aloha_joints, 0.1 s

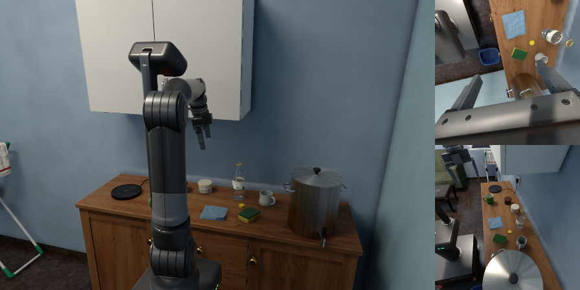R joints -99 -5 2 99 -9 78 -85, -2 437 415, 12 17 -98, -13 98 15, 102. Camera 383 -641 765, -28 91 -31, 96 29 0
[-1.731, -0.081, 0.031, 1.721, -0.150, 1.362, -1.478, 0.93]

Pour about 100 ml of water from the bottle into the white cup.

[-1.709, -0.054, 0.037, 1.757, -0.165, 1.275, -1.292, 0.85]
